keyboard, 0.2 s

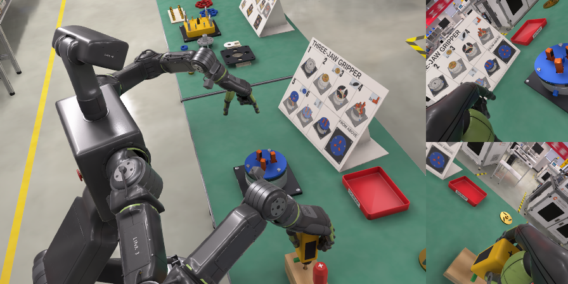R 117 817 621, -3 100 2, 96 2 29, 36, tips 15 22 124, 21 73 126, 4 72 126, -12 65 122, -27 67 110. L -7 850 1198, 0 100 0, -100 0 6, 64, tips 15 7 124, 15 -100 125, 6 -43 75, -10 -40 67, -21 -39 59. Base. Camera 1003, -8 63 77, 99 12 0

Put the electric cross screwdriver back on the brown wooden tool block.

R> f5 x15
